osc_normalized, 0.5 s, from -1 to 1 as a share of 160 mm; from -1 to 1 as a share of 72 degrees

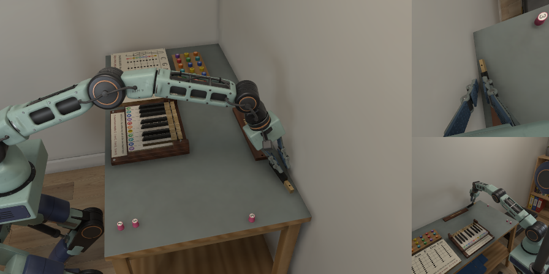R 836 -105 71, 43 -10 -89, -90 -13 -42, 15. Base. Camera 458 -790 839, 15 74 -66, 98 -21 -1

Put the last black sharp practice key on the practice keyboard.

[0.012, -0.010, -0.082, 0.037, 0.008, 0.014, 0.62, 0.000, 0.000, 0.000]
